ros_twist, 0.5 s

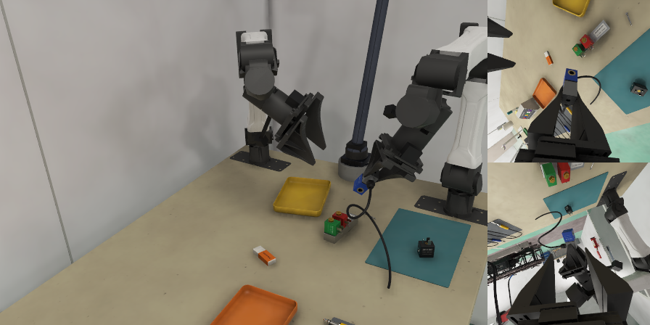R 353 59 226, -19 81 -56, -98 -9 20, 56. L 334 178 195, 28 -45 -85, -41 74 -53, 20. Camera 1158 494 648, -71 -56 -43, -59 80 -6

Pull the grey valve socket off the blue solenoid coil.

right_twist: {linear: {x: -0.023, y: 0.023, z: 0.001}, angular: {x: 0.01, y: 0.00, z: 0.06}}
right_gripper: {position: 0.056}
left_twist: {linear: {x: 0.015, y: -0.051, z: 0.048}, angular: {x: -0.78, y: -0.08, z: -0.28}}
left_gripper: {position: 0.010}
